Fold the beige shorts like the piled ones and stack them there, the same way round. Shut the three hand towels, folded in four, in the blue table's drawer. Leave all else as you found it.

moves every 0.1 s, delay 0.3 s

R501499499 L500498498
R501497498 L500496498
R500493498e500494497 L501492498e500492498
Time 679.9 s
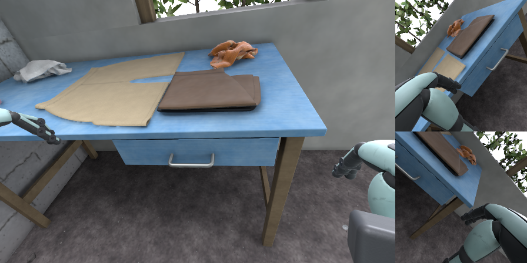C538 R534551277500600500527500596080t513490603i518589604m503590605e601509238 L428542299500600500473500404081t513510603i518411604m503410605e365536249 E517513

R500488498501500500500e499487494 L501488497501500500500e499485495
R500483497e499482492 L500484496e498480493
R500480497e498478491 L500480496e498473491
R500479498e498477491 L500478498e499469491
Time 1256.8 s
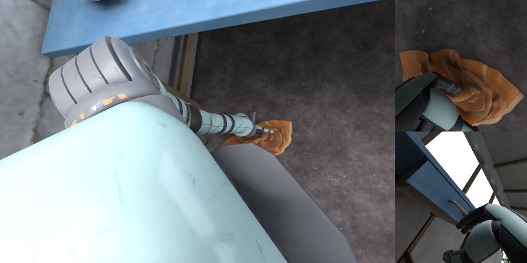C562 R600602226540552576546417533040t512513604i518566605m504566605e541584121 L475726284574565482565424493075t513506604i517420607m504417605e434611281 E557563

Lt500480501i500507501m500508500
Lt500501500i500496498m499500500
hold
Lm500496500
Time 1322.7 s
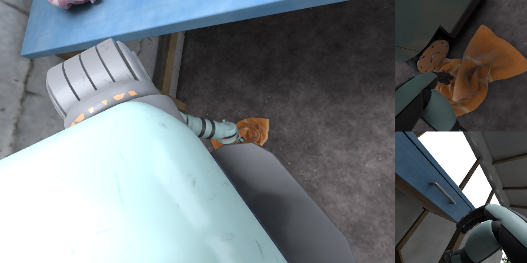C562 R600602226540552576546417533040t512513604i518566605m504566605e540584121 L438719292468570564462429559081t513531589i518390590m504390591e415604283 E557563

L502502495498503498500
L502502496497503498500
L502503496e507502508
L501505497e511503510
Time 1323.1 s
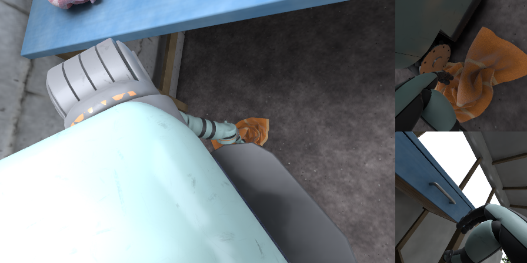C562 R600602226540552576546417533040t512513604i518566605m504566605e540584121 L440720289475574562463433564081t513531589i518390590m504390591e416605283 E557563

L499506499499500500500e511503508
L499506498e511503506
L500505497498500499500e511503504
L500505498e510503502
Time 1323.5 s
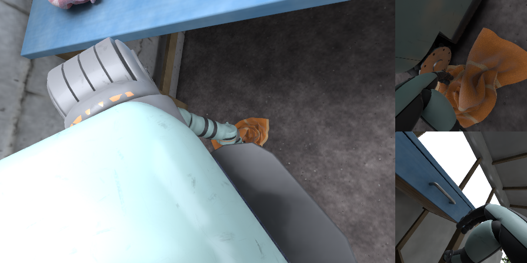C562 R600602226540552576546417533040t512513604i518566605m504566605e540584121 L440723288476576561464435567081t513531589i518390590m504390591e420606286 E557563

L499505498e510504501
L500505499e510504500
L500505499499499500500e510504498
L500506497e510504497
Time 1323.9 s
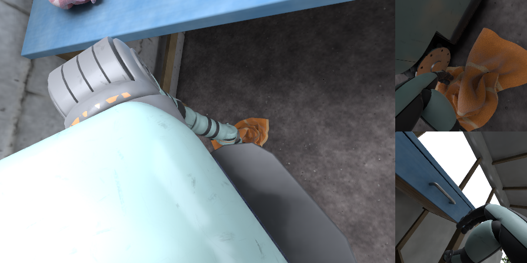C562 R600602226540552576546417533040t512513604i518566605m504566605e541584121 L440726287477577560463436568081t513531589i518390590m504390591e424608287 E557563

L500506498e511504495
L499505499499499500500e511504494
L500505499e513504493
L500506499500498500500m500499499e515505492
